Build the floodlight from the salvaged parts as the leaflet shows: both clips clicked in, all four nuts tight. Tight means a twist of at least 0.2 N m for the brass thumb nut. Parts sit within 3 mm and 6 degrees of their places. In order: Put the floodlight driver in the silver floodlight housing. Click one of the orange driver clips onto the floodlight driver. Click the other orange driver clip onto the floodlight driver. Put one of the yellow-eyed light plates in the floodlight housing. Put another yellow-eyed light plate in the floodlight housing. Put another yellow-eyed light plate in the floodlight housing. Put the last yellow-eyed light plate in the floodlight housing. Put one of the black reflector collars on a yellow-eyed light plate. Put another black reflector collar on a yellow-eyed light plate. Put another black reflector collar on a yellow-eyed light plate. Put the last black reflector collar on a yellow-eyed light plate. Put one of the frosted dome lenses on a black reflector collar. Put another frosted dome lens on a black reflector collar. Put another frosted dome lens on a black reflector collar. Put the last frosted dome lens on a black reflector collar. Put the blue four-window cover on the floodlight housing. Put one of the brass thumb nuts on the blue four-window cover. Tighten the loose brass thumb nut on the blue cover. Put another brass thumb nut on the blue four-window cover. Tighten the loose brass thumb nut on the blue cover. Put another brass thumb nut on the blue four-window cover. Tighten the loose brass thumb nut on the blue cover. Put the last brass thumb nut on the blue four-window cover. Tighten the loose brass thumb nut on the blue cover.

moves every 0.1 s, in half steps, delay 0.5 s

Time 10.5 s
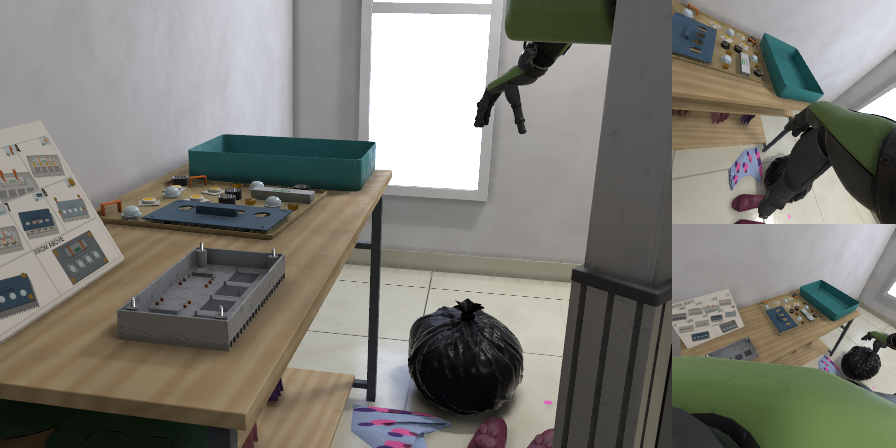C516 R593556642500600500435500576096t515488623i521606624m504606625r487607622e646447605

hold
Rm500498500
Ri498500500m500481499r500489501
Ri496500500m500456485r500458494
Ri495500500m502445462r502437467
Rm502459456r503450448
Ri498500500m502483469r502478458
Rr501496479
Rm500499494r500499493
Rm500500496r500500495
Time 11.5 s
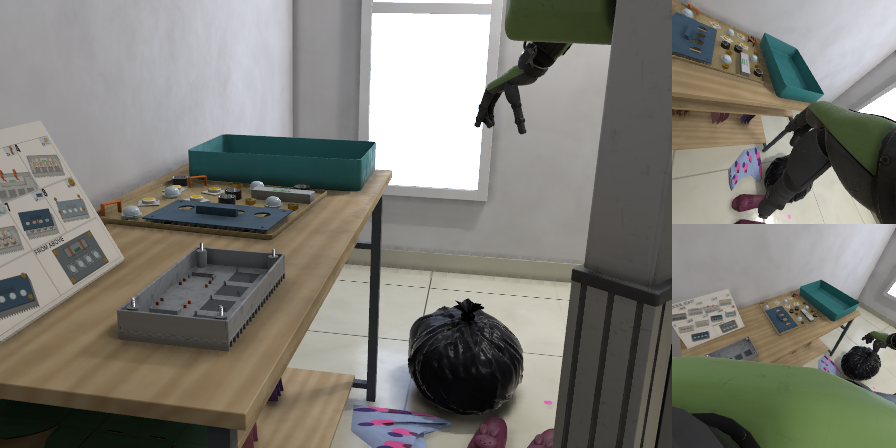C516 R593556642500600500435500576080t515488623i517606624m504561609r488562613e646447605

B500500496
Rr500501498 B500500484
B500500468
B500500454
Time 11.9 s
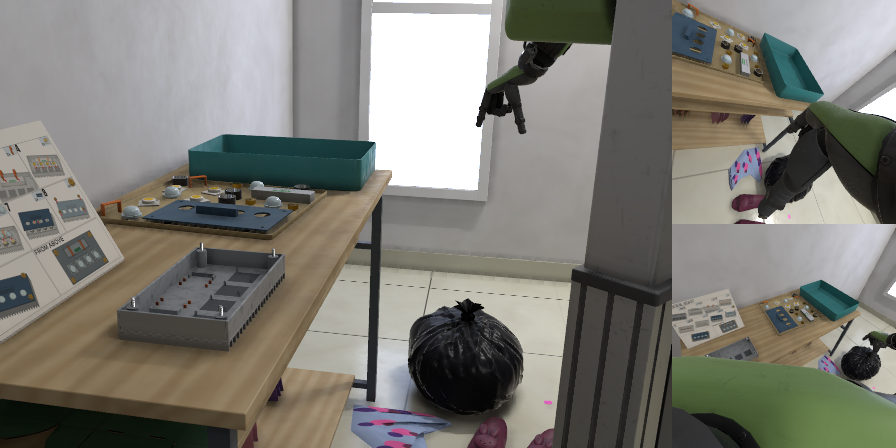C516 R593556642500600500435500576072t515488623i515605624m506544577r490539570e646447605

R505500498 B500500443
B500500434
R503500499 B500500429
B500500428
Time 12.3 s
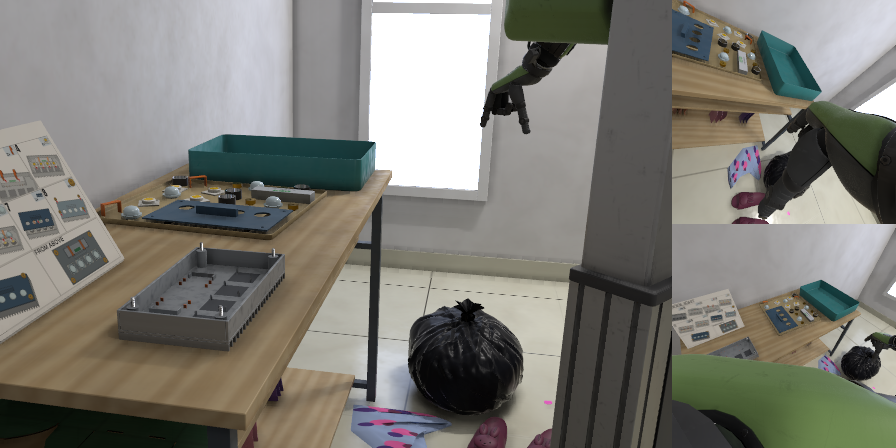C516 R599556642500600500438500579072t515488623i515606624m506544575r490540566e651447603

B500500431
B500500438
B500500448
R497498501 B500500461
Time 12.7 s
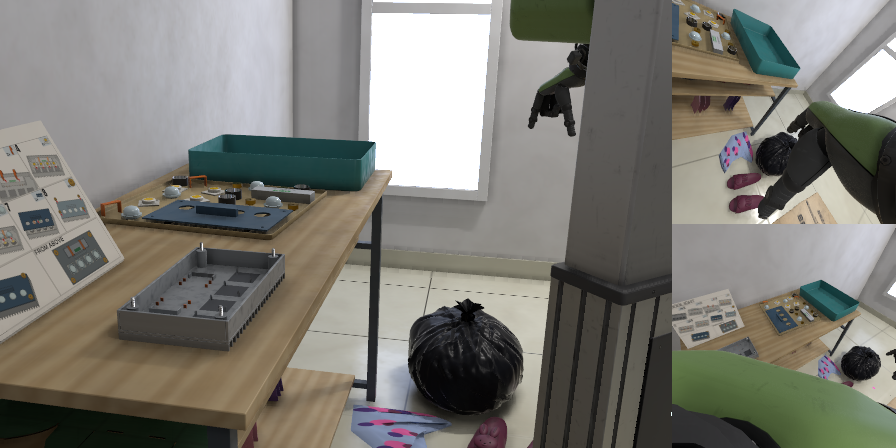C516 R629556638500600500454500589072t515488623i515606624m506544575r490540566e672448589

B500500476
R495500502 B501500491
R495500502 B510500499
R496500503 B524500501
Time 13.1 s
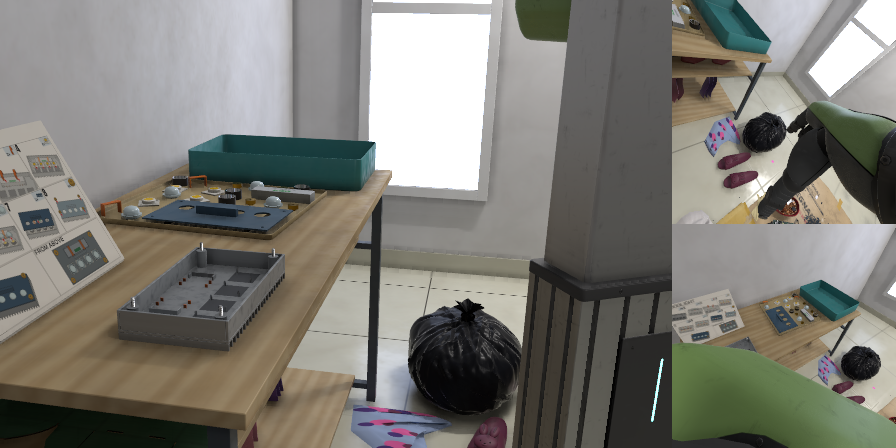C516 R656556628500600500472500596072t515488623i515606624m506544575r490540566e690448572

B539500501
B550500501
B556500501
B556500500
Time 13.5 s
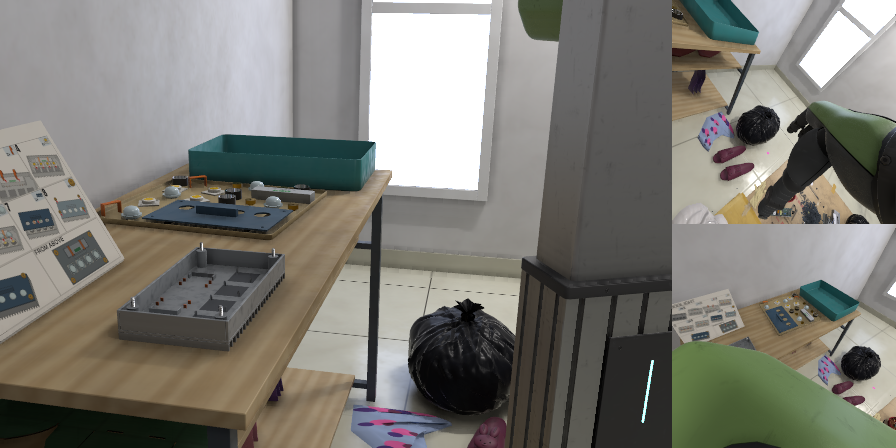C516 R661555625500600500476500597072t515488623i515606624m506544575r490540566e692447569

B550500500
B539500500
B524500500
hold
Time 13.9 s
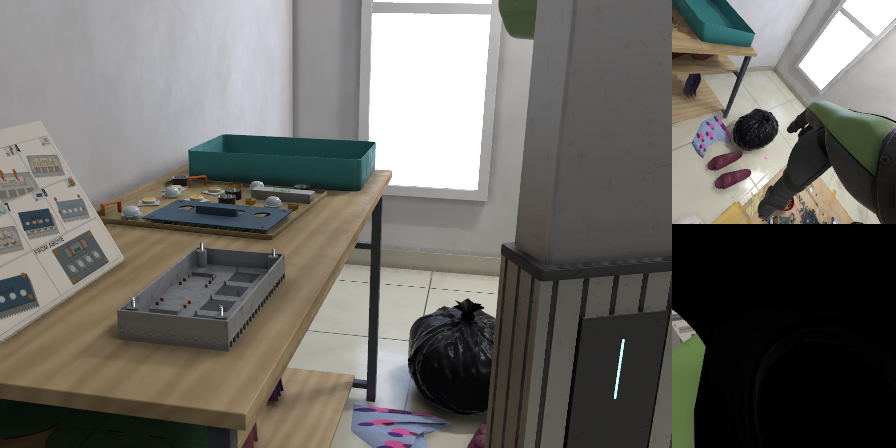C516 R656556646500600500476500597072t515488623i515606624m506544575r490540566e688447589

B502500500
hold
B502500500
B503500500
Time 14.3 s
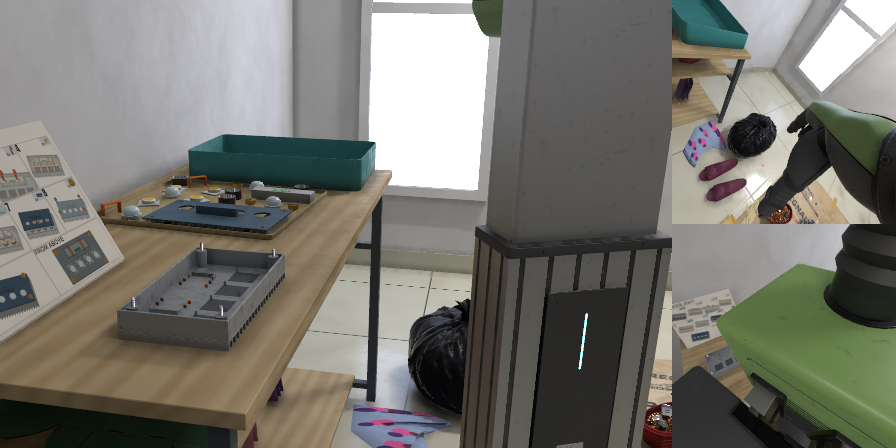C516 R652556663500600499476501597072t515488623i515606624m506544575r490540566e683447605

B505500500
B505500500
B506500500
B507500500
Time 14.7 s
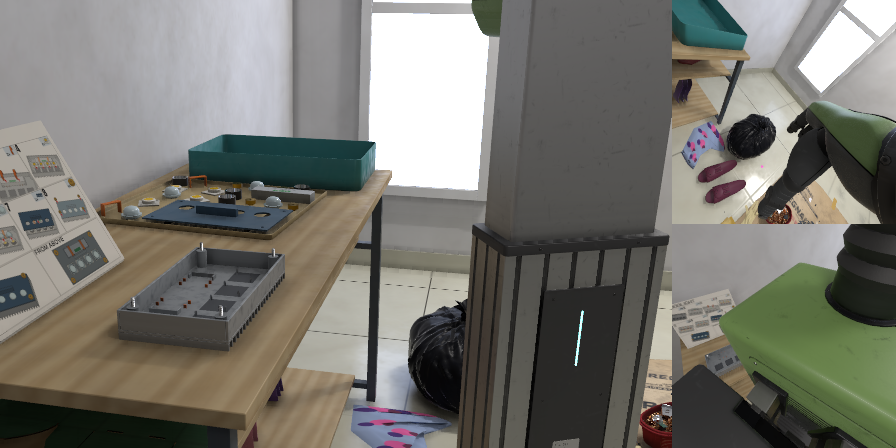C516 R652555662500600500476500597072t515488623i515606624m506544575r490540566e683447606

B508500500
B508500500
B508500500
B509500500
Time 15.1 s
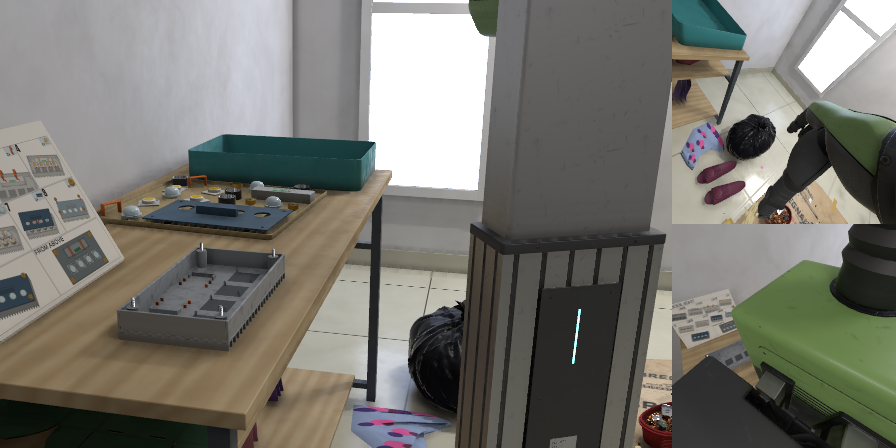C516 R651556665500600500476500597072t515488623i515606624m506544575r490540566e683447608

B510500500
B510500500
B511500500
B511500500
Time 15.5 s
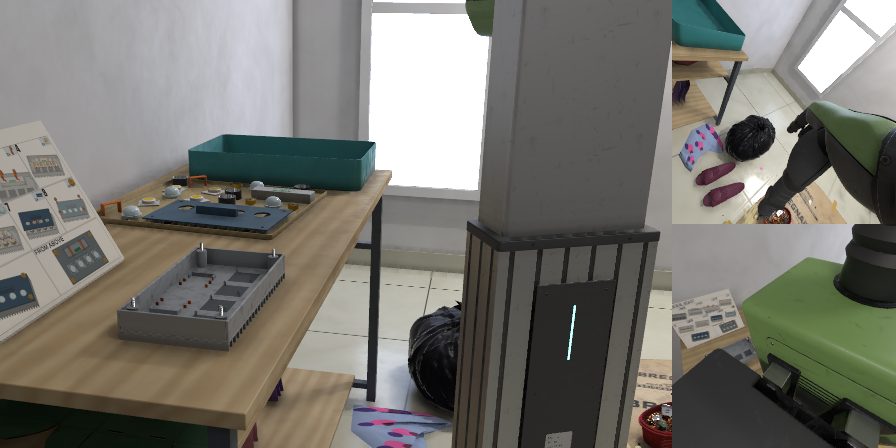C516 R650556669500600500476500597072t515488623i515606624m506544575r490540566e682447611

B511500500
B511500500
B511500500
B510500500
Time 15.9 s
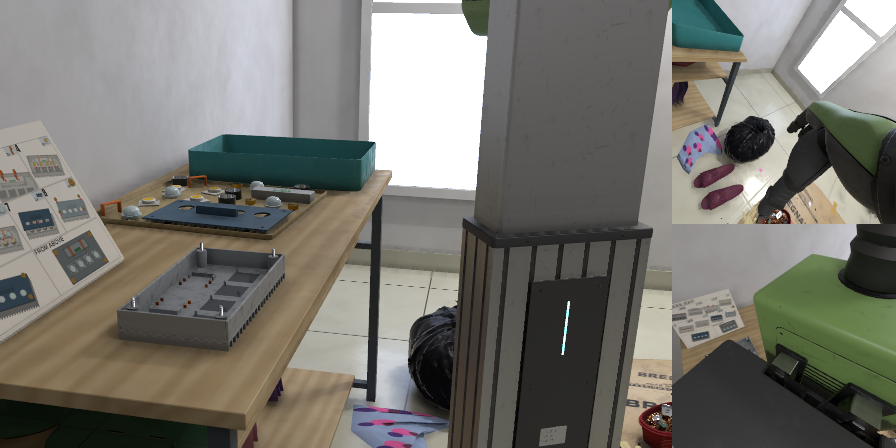C516 R649556673500600500476500597072t515488623i515606624m506544575r490540566e681447616

B510500500
B510500500
B510500500
B510500500
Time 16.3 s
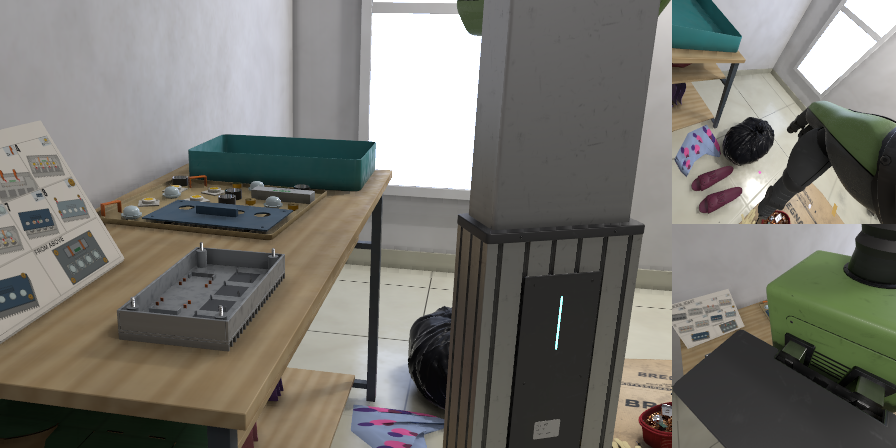C516 R648556677500600500476500597072t515488623i515606624m506544575r490540566e680447620

B509500500
B508500500
B508500500
B508500500
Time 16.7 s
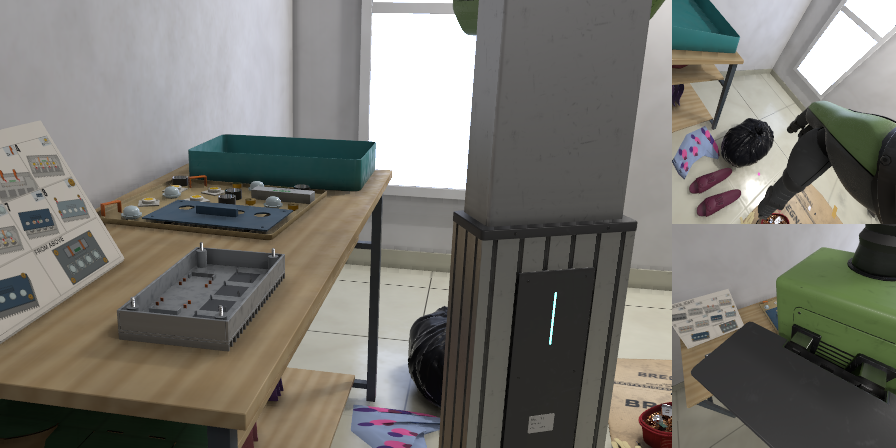C516 R647556682500600500476500597072t515488623i515606624m506544575r490540566e678447625

B506500500
B505500500
B505500500
B504500500
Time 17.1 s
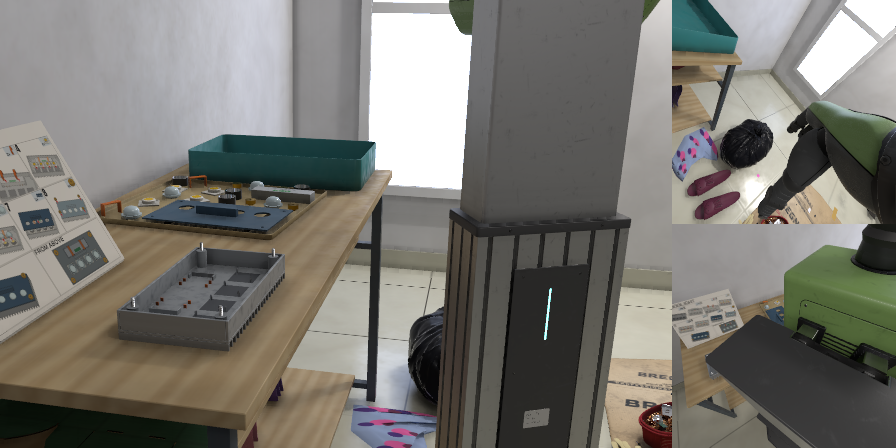C516 R646556685500600500476500597072t515488623i515606624m506544575r490540566e678447628

B503500500
hold
hold
hold
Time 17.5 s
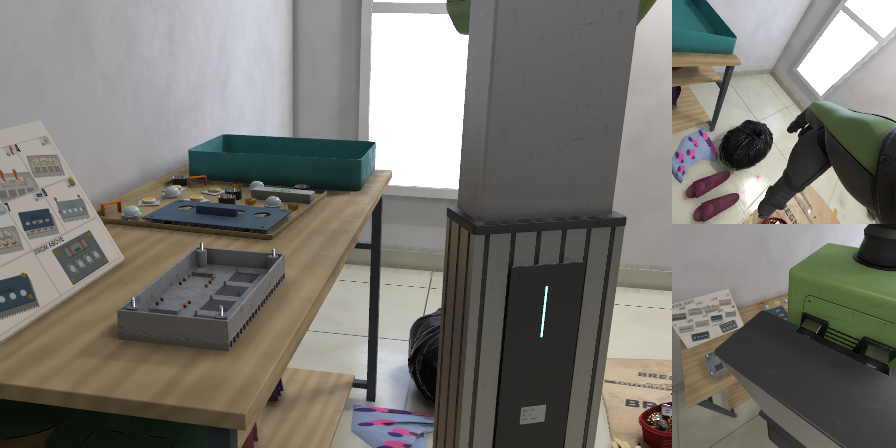C516 R646556688500600500476500597072t515488623i515606624m506544575r490540566e677447631

hold
hold
hold
hold
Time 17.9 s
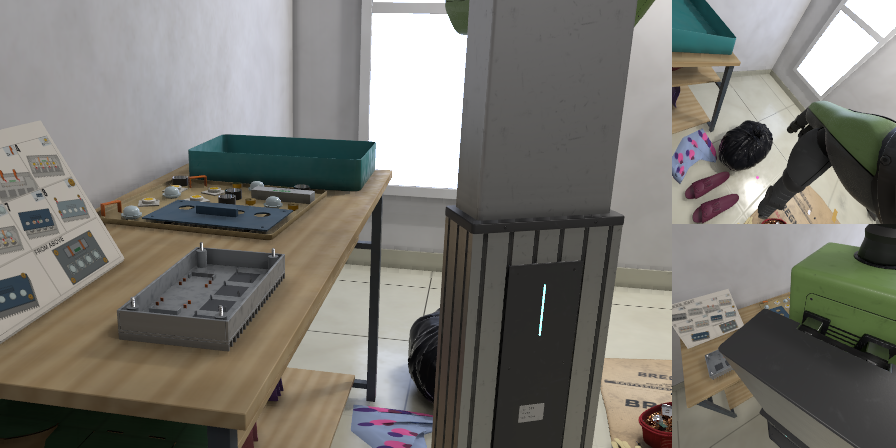C516 R645556689500600500476500597072t515488623i515606624m506544575r490540566e677447631

hold
hold
hold
hold
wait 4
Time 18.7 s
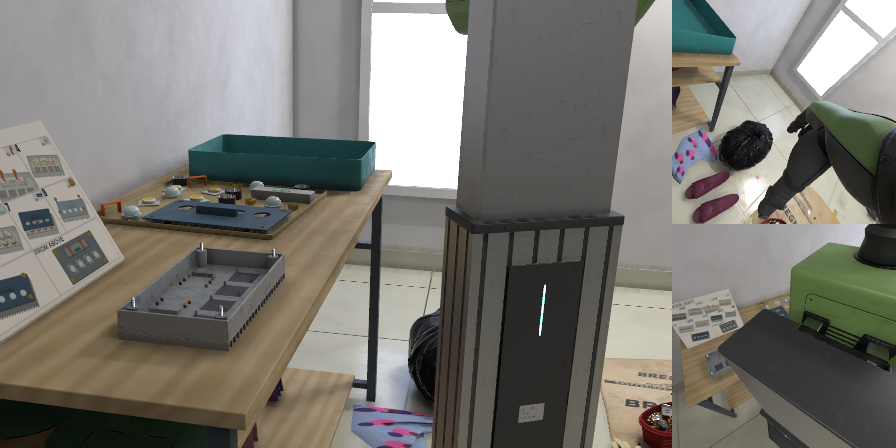C516 R645556688500600500476500597072t515488623i515606624m506544575r490540566e677447631

hold
hold
hold
hold
B500500504
B500500507
B500500507
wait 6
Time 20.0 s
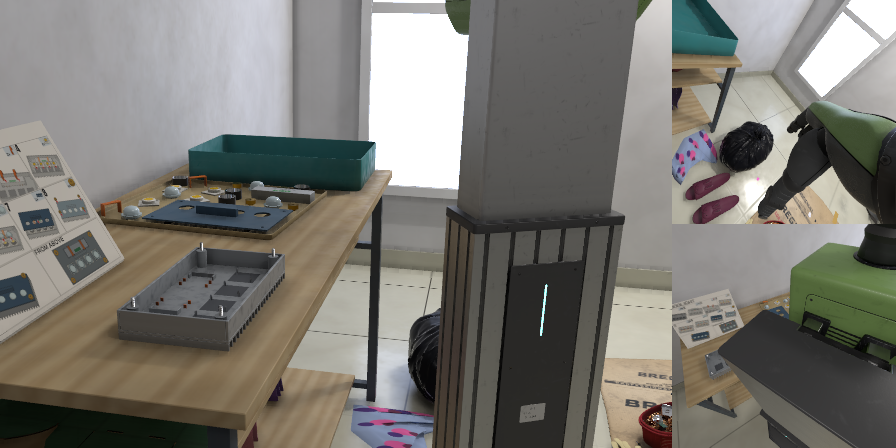C516 R643556689500600500474500597072t515488623i515606624m506544575r490540566e676447633

hold
hold
hold
hold
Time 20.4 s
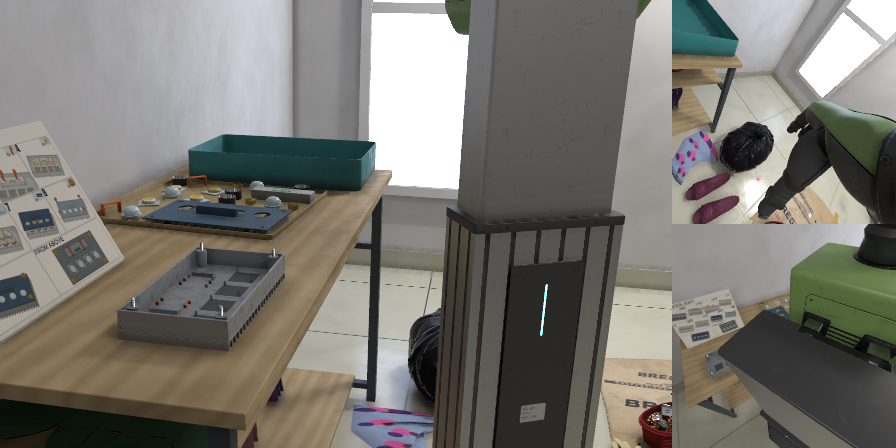C516 R643556689500600500474500597072t515488623i515606624m506544575r490540566e676447633

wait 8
R503502490503512504500
R508506482507524508500
R512508470509534512500
R516508463510544515500
R517510457513552518500
R516508454512558520500
R514508450511560522500
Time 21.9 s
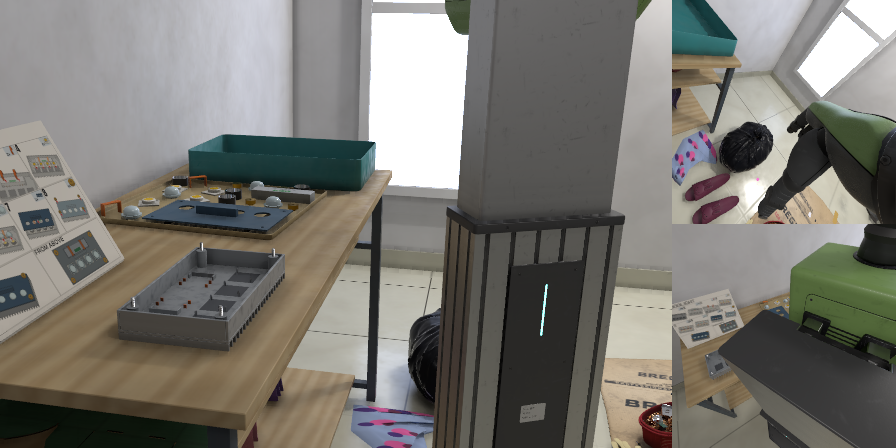C516 R644556688498600501480498598072t515488623i515606624m506544575r490540566e678450630

R514508450511560522500
R512508449509560521500
R509506450509560521500
R506506453509560521500
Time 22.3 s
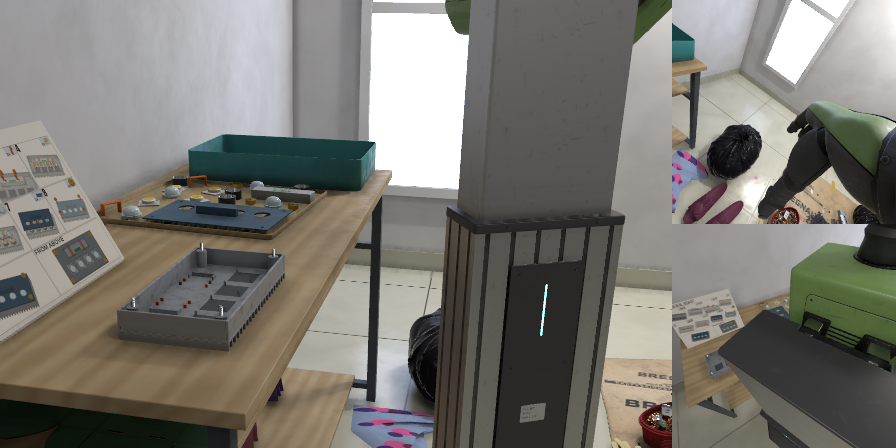C516 R647558681488599512515490598072t515488623i515606624m506544575r490540566e688461615

R505508455506560522500
R501508457506558522500
R498506462504554521500
R496506466504548518500
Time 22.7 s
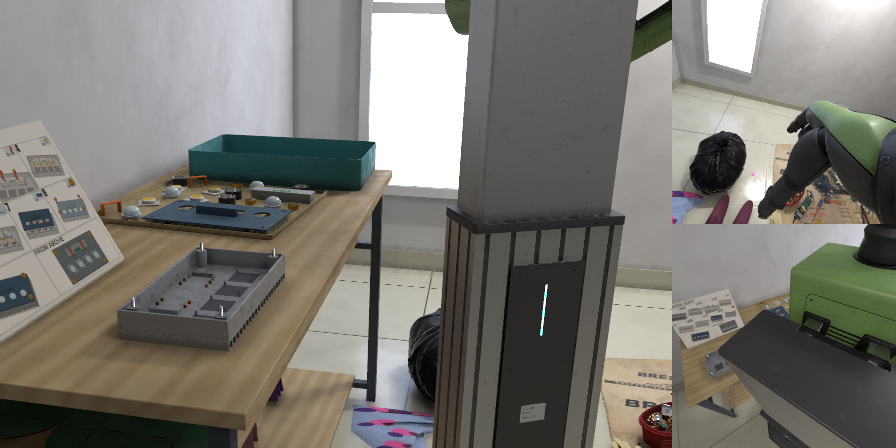C516 R650560671481595526558489581072t515488623i515606624m506544575r490540566e693480597

R496508470503544515500
R494506474501538514500
R494504478500532512500
R495504484501524507500
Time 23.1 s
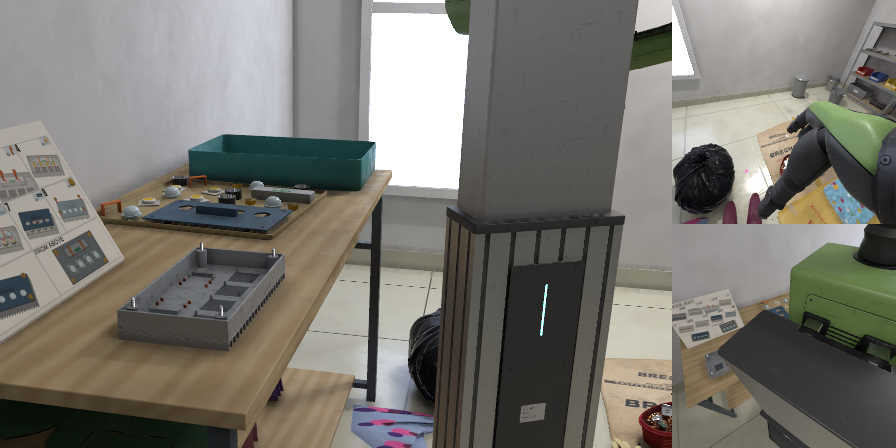C516 R650561661480590540588499547072t515488623i515606624m506544575r490540566e689499582

R497504489499518506500
R498502495501510503500
hold
R500500500500500500500
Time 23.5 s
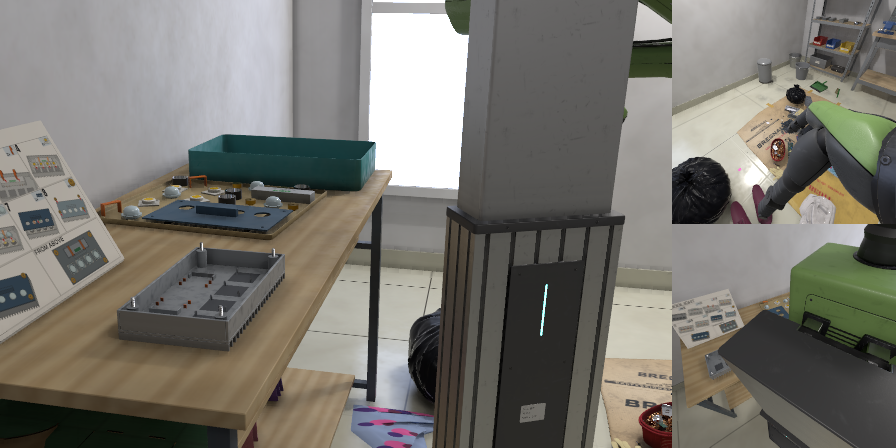C516 R649562655483587547598509518072t515488623i515606624m506544575r490540566e682511575

hold
B499500500
B491500500
B476500500
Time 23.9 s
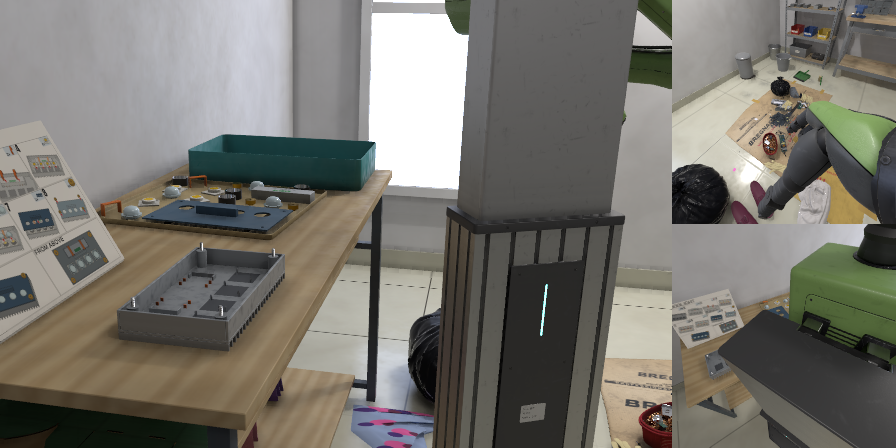C516 R649563653485586549599513506072t515488623i515606624m506544575r490540566e680515574

B461500500
B451500500
B448500500
B452500500
B464500500
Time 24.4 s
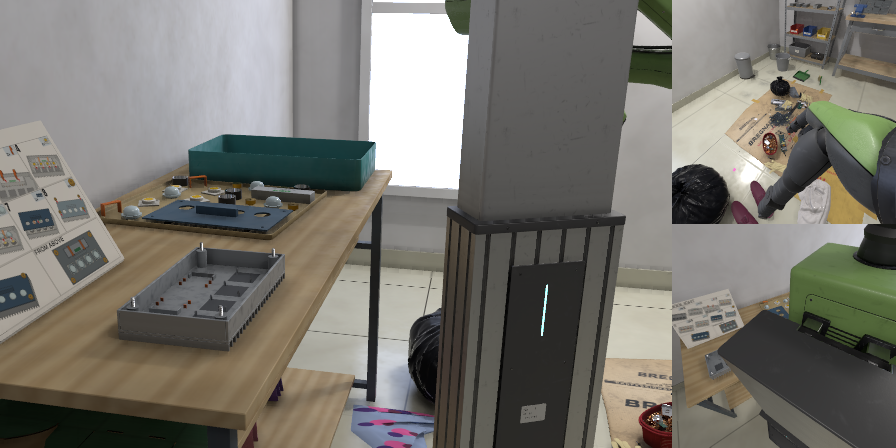C516 R649563652486586548599513506072t515488623i515606624m506544575r490540566e681515569

B481500500
B495500505
B501500516
B501500531
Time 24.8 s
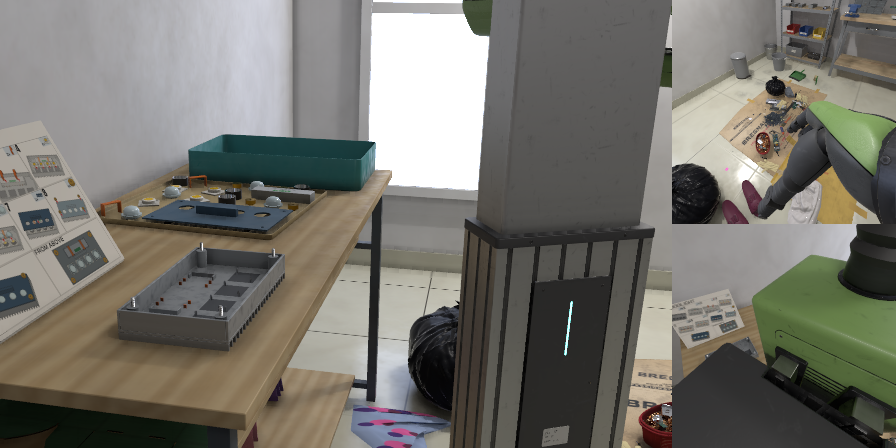C516 R655562630485586549599513507072t515488623i515606624m506544575r490540566e686515549

R497498501 B500500546
B500500558
B500500566
B500500570
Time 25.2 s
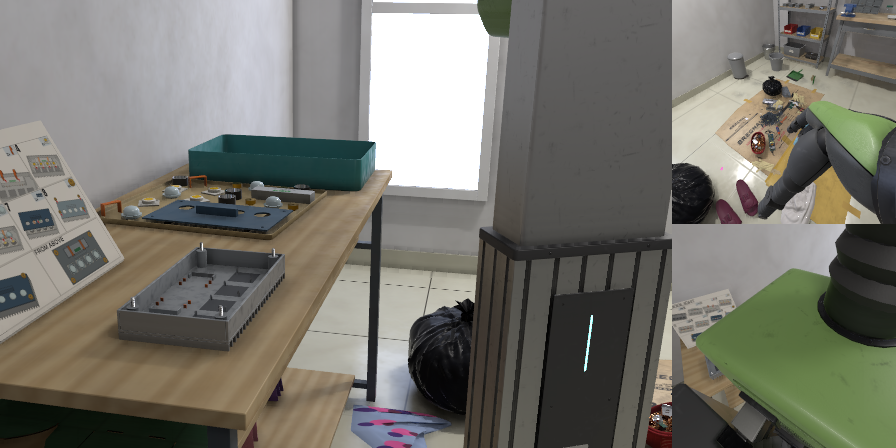C516 R656563624485586549599513508072t515488623i515606624m506544575r490540566e687514546

R498502503 B500500571
B500500569
B500500563
B500500553
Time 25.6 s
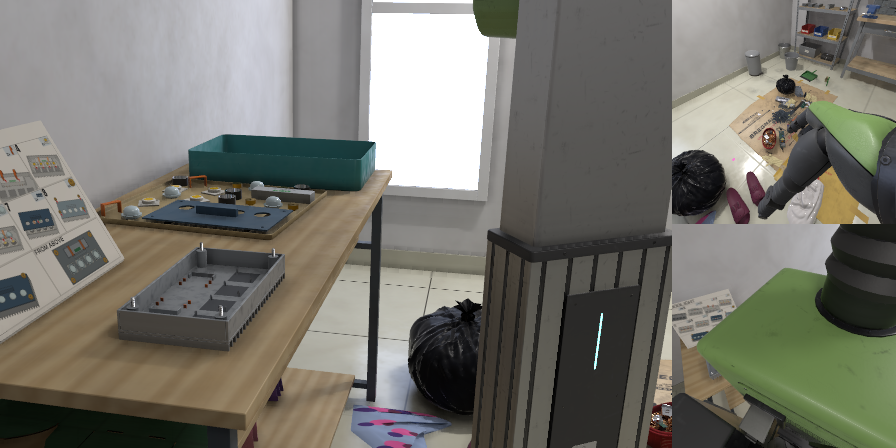C516 R640562634478586546597513522072t515488623i515606624m506544575r490540566e682515563

B500500541
R501500498 B500500526
B501500511
R504500497 B509500501
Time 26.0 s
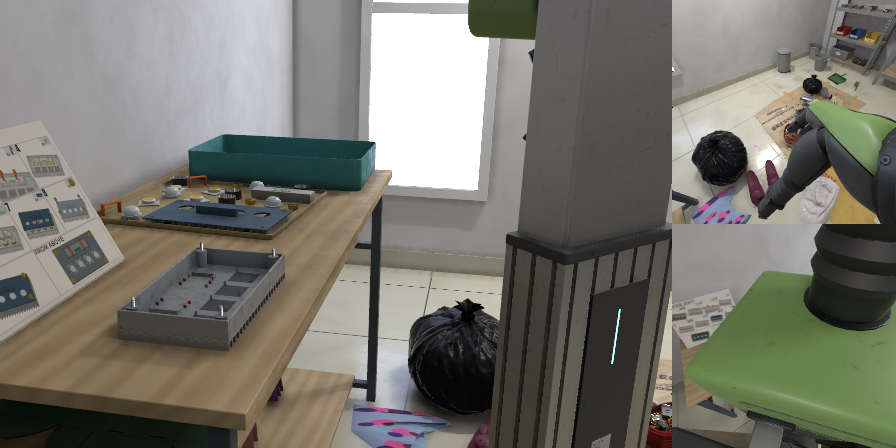C516 R615563644469586540590513541072t515488623i515606624m506544575r490540566e671515582

B522500498
B537500499
B549500500
B556500500
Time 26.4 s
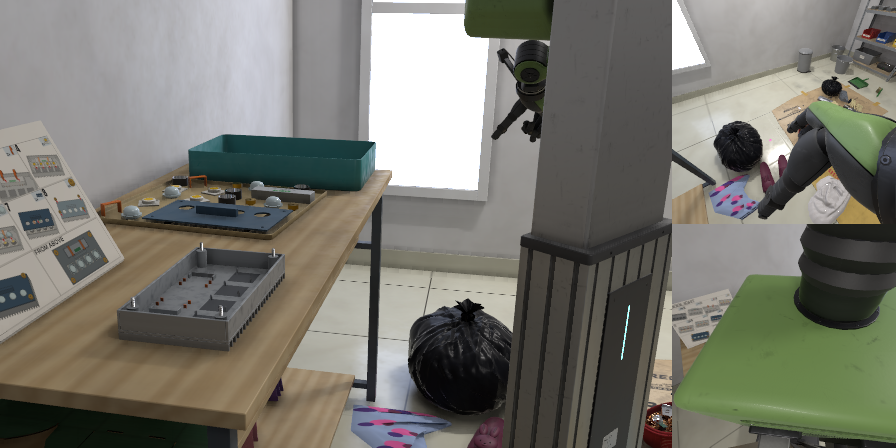C516 R602563647465586537585513551072t515488623i515606624m506544575r490540566e666515590

B557500500
B552500500
B543500500
B530500500
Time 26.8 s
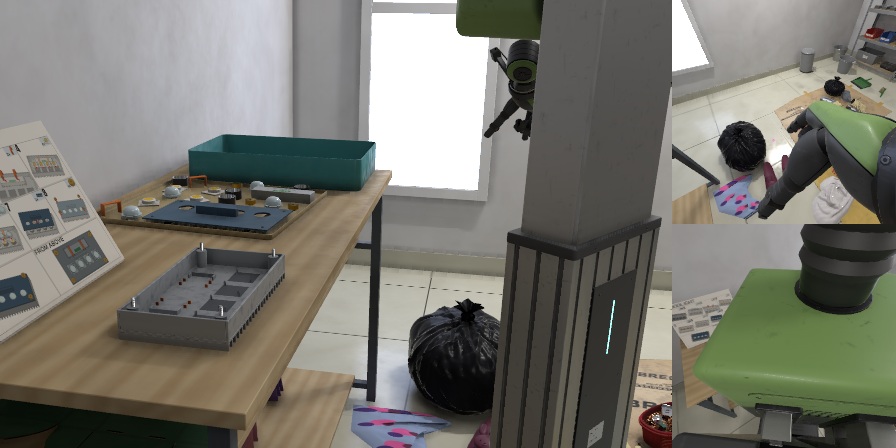C516 R596562655465586537585513551072t515488623i515606624m506544575r490540566e657514600

B515500500
B503500503
B499500511
B499500521
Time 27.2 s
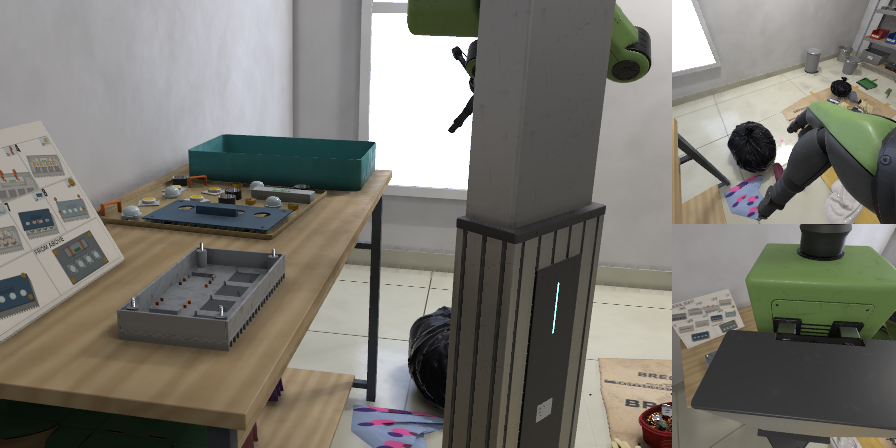C516 R579563673465586537585513551072t515488623i515606624m506544575r490540566e642515617

R496500503 B500500532
B500500541
B500500549
R499498497 B500500556
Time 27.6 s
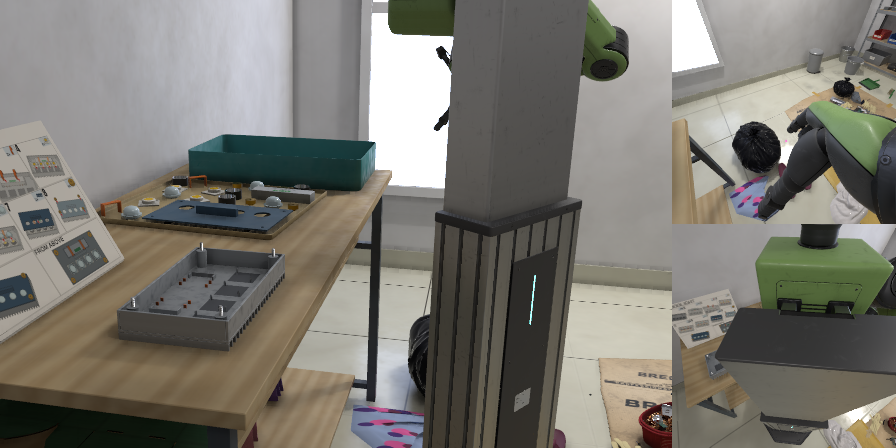C516 R575563677465586537585513551072t515488623i515606624m506544575r490540566e638515621

B500500562
B500500568
B500500574
R497500501 B500500578
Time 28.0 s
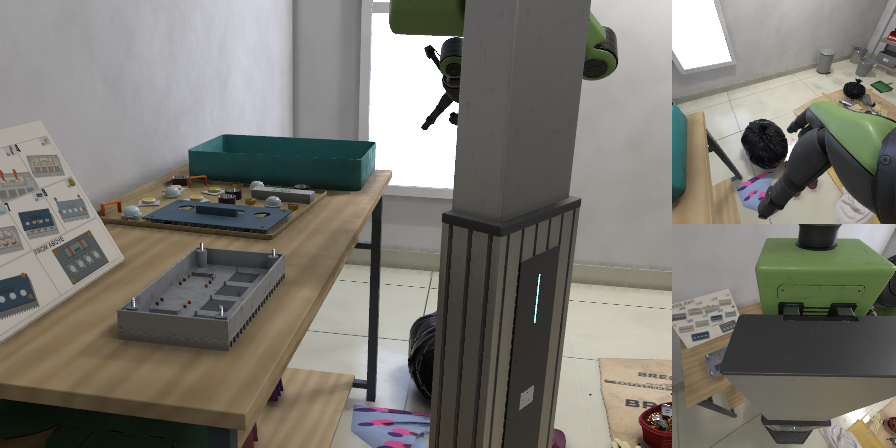C516 R562563679461586533579513560072t515488623i515606624m506544575r490540566e630515630

B500500580
B500500581
B500500582
B500500581
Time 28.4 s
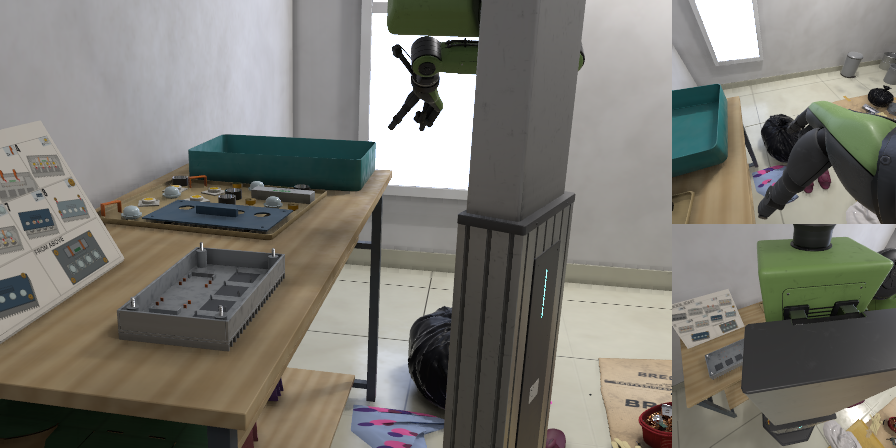C516 R538563677455586525566513574072t515488623i515606624m506544575r490540566e613515643

B500500579
B500500575
B500500571
B500500566
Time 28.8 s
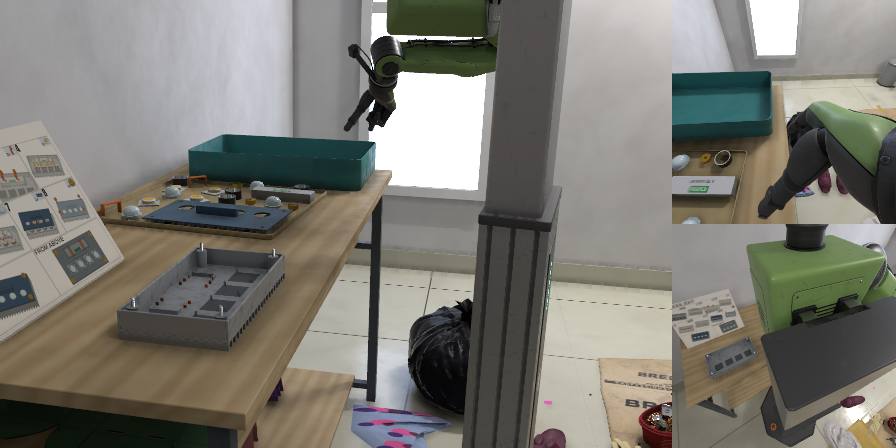C516 R508562669451586513547513587072t515488623i515606624m506544575r490540566e589515654

R500500500 B500500560
B500500552
B500500544
B500500535
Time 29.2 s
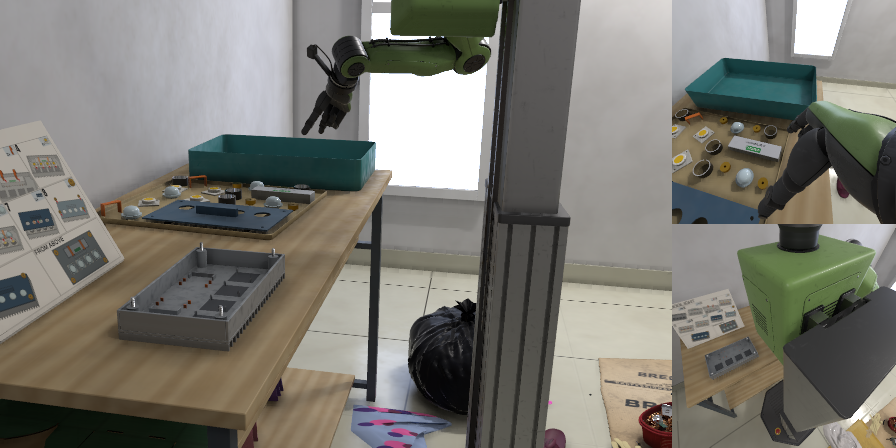C516 R482563655449586502525513596072t515488623i515606624m506544575r490540566e565515659

R502500501 B500500526
B500500517
R503500502
hold
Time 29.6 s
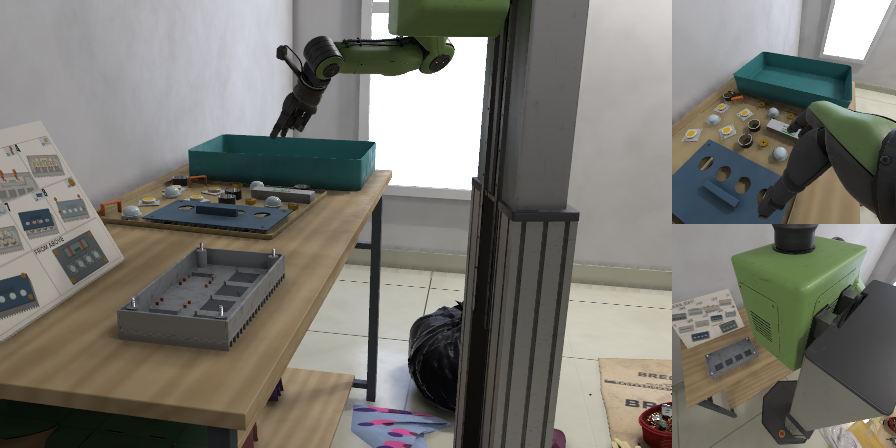C516 R466563641450586493508513599072t515488623i515606624m506544575r490540566e548515659

hold
hold
hold
R500508512505502496500t500503501i500497501
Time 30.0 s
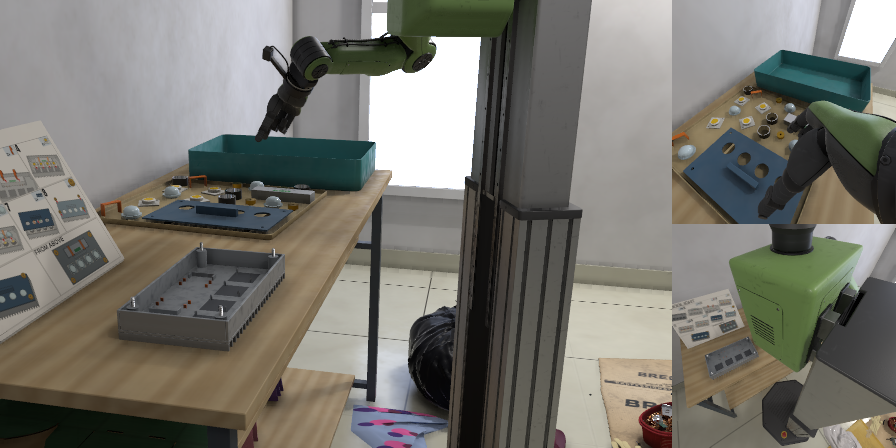C516 R460563635450586489501513599072t515488623i515606624m506544575r490540566e542515659

R500516525507504492500t500511501i500489501
R500524537511506488500t500511501i500489501
R501530548513508484500t500513500i500487500
R502534558515510481500t500511500i500487500
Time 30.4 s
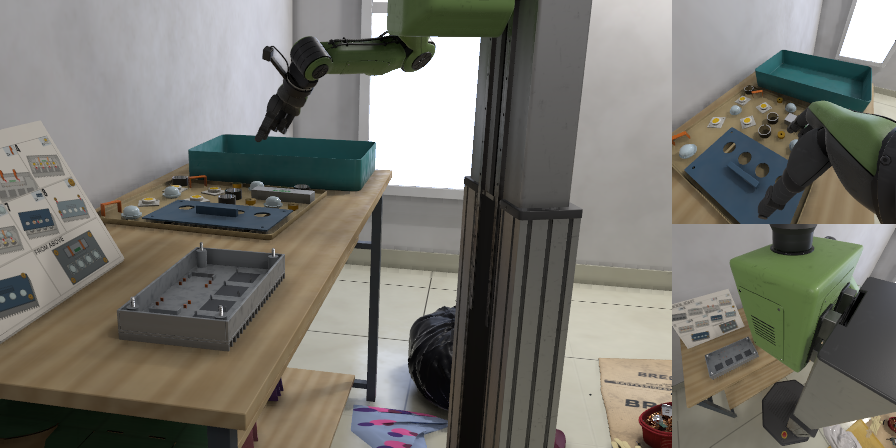C516 R460563635450586489501513599072t515488623i515606624m506544575r490540566e542514659

R503534565517512477500t500513500i500487500
R503534568517512477500t500506500i500495500
R505532569515512476500t501516499i501486499m500500497r500500498
R506530572515512476500t500504500i500498500m500500499r500499500
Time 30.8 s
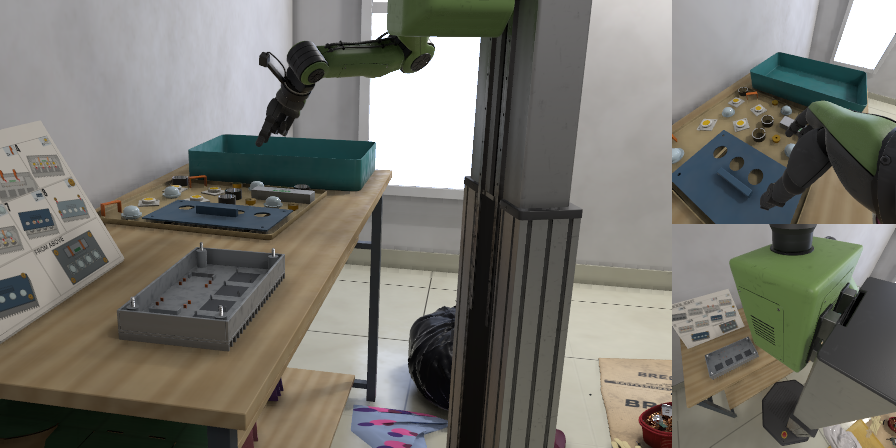C516 R461567641456590497505506600055t515499624i515594625m506544575r490540566e541516658

R506526572513512477500t500511499i500488499m500500499r500500499
R509524571513512477500t499496500i499505500m500500501r500500501
R509520567510512478500m500500501
R511514559508512482500
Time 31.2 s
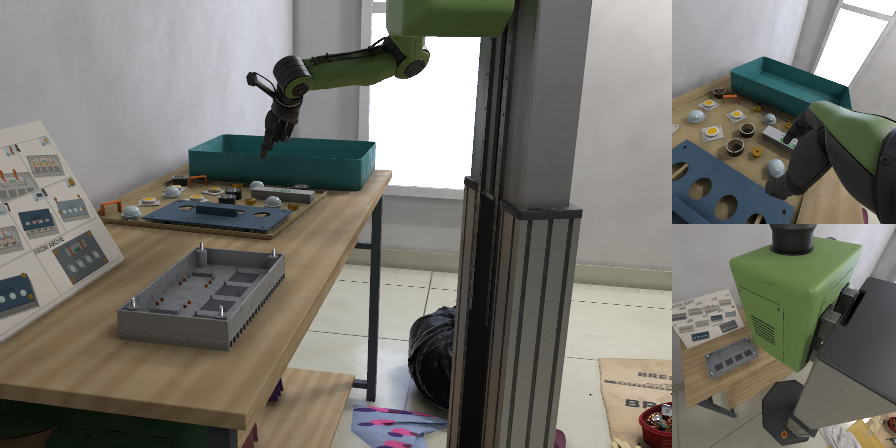C516 R462575656471595511514493599037t515511624i516581625m506544575r490540566e538519656

R510512551507510483500
R509508546505508487500
R507506541504506489500
R508504532503506490500
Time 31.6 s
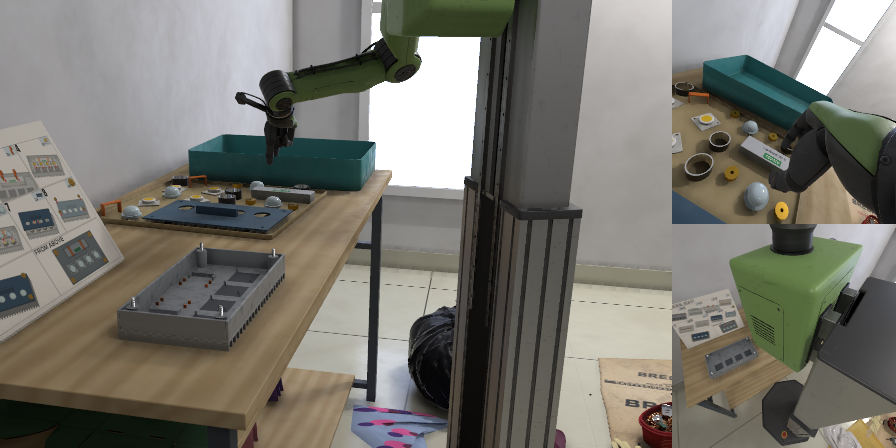C516 R464581672490597522520481596026t515518624i515575625m506544573r490540566e532521655

R505502523503504495500
R503500511501502498500
hold
hold
